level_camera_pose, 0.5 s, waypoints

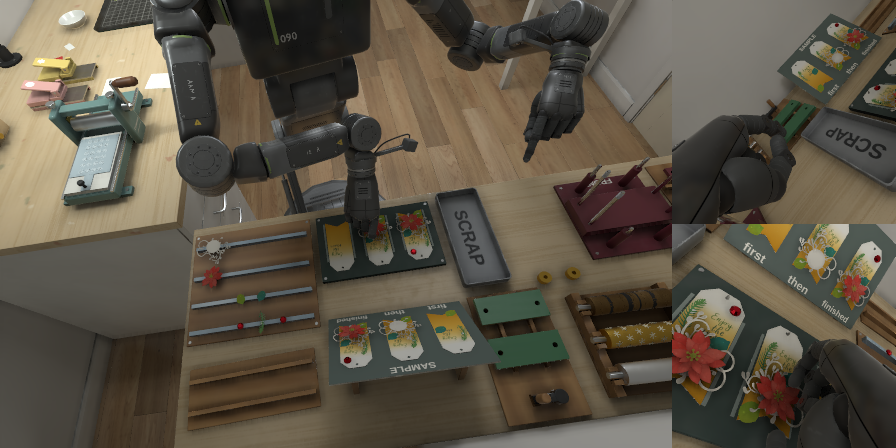R 14 727 426, 1 100 5, -1 5 -100, 28, tips 16 17 107, 16 76 107, 6 44 74, -10 40 66, -21 39 59. L 357 585 515, -9 96 -26, 29 28 92, 0, tips 33 -78 94, 29 -110 122, 6 -40 64, -10 -38 59, -22 -38 55. Base. Camera 747, -8 86 50, 100 9 0
R504682357501600505499505400028t500500500i500500500m500500500r500500500l500500500 L589646379491596474529528592000t500500500i500500500m500500500r500500500l500500500 B500500500

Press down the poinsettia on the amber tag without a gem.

R504683359501600508499508400028t499500500m500500499l499500499
